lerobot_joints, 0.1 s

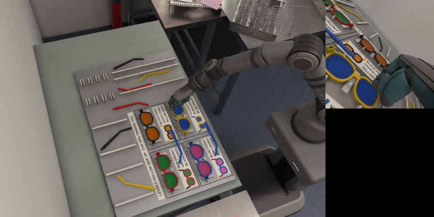R joints 35 37 -8 103 91 32 -119, 506 -256 46, 17 0 -98, 98 0 17, 0, tips 18 37 68, 14 40 105, 5 37 62. Torso joints 569. Base. Camera 864 303 1088, -25 -46 -85, -93 35 9
{"j1.pos": 34.7, "j2.pos": 36.9, "j3.pos": -7.5, "j4.pos": 103.3, "j5.pos": 91.3, "j6.pos": 32.0, "j7.pos": -118.6, "grip.pos": 0, "thumb_x.pos": 17.6, "thumb_y.pos": 37.5, "thumb_z.pos": 67.5, "index_x.pos": 14.4, "index_y.pos": 40.4, "index_z.pos": 104.7, "middle_x.pos": 4.8, "middle_y.pos": 36.7, "middle_z.pos": 62.3, "t1.pos": 568.6, "forward.pos": 0.0, "left.pos": 0.0, "turn_left.pos": 0.0}

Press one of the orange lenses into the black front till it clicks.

{"j1.pos": 30.6, "j2.pos": 39.0, "j3.pos": -8.9, "j4.pos": 94.5, "j5.pos": 82.5, "j6.pos": 31.0, "j7.pos": -104.8, "grip.pos": 0, "thumb_x.pos": 17.5, "thumb_y.pos": 37.6, "thumb_z.pos": 67.6, "index_x.pos": 14.2, "index_y.pos": 41.4, "index_z.pos": 105.0, "middle_x.pos": 4.8, "middle_y.pos": 36.7, "middle_z.pos": 62.2, "t1.pos": 569.0, "forward.pos": -0.1, "left.pos": 0.1, "turn_left.pos": 0.0}
